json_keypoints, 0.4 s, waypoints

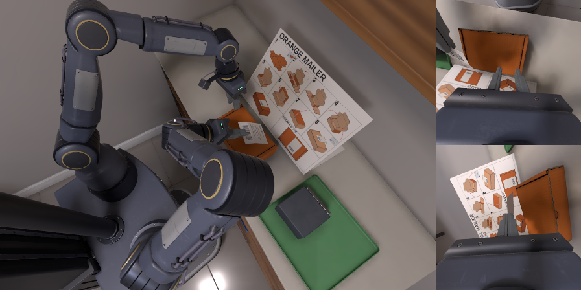R 469 -42 181, 81 -28 -52, -45 29 -85, 0. L 532 69 162, -2 -21 -98, 10 97 -21, 28. Base. Camera 231 -288 865, 21 35 -91, 78 -62 -6
{"right": {"points": [371.7, -8.6, 242.8, 473.0, -45.3, 189.0, 464.1, -39.6, 172.1]}, "left": {"points": [533.5, 93.8, 279.4, 534.1, 92.2, 157.0, 529.2, 45.8, 166.9]}, "base": [0.0, 0.0, 0.000]}

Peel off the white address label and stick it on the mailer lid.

{"right": {"points": [377.7, -14.3, 216.6, 485.9, -26.0, 165.2, 476.0, -24.9, 147.9]}, "left": {"points": [533.5, 93.7, 279.4, 534.0, 92.2, 157.1, 529.1, 45.8, 166.9]}}
